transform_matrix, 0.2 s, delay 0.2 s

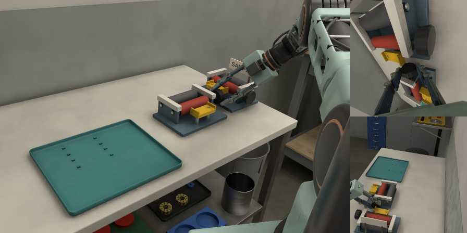R 750 -121 63, 35 58 -74, -68 -39 -63, 47. Camera -166 258 517, 84 -20 -50, -19 -98 7
matrix: 0.650 -0.677 0.346 0.750 -0.714 -0.389 0.582 -0.121 -0.259 -0.625 -0.736 0.063; gripper: 0.047

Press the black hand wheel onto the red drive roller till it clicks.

matrix: 0.660 -0.666 0.348 0.747 -0.704 -0.386 0.596 -0.116 -0.263 -0.638 -0.724 0.061; gripper: 0.037
